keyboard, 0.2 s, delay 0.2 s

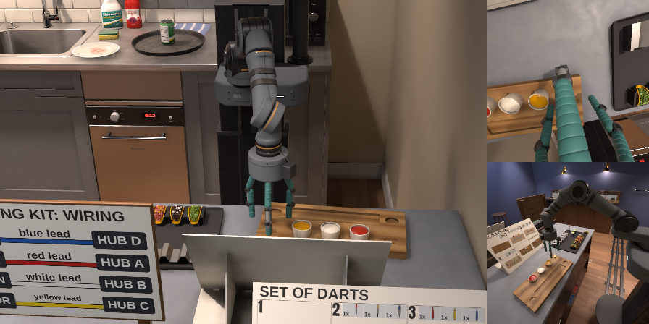R 41 959 1448, 1 100 -2, -91 0 -42, 96. Base. Camera 1917, -1 48 88, 100 3 0

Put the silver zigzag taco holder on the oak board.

> a46 s7 k1
